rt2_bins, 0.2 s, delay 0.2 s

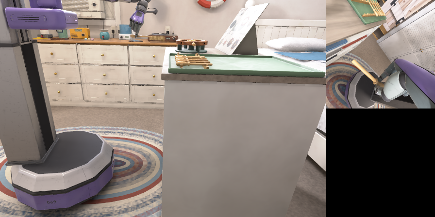R 489 139 952, -26 19 -95, -19 -97 -14, 0, tips 14 36 122, 16 61 122, 7 33 74, -8 30 66, -17 31 59. Base. Camera 478 -1190 1020, 13 91 -39, 99 -13 2

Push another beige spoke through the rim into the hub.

0 128 128 128 128 128 128 255 129 127 128 128 128 128 128 128 128 128 128 128 128 128 128 163 127 128
